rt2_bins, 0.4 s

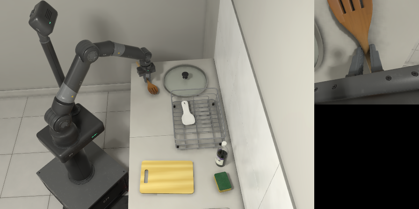R 133 620 30, 0 0 -100, -40 -92 0, 16. Camera 1271 -372 1630, -46 43 -78, 73 68 -6

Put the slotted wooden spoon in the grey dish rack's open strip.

0 178 105 172 120 134 119 255
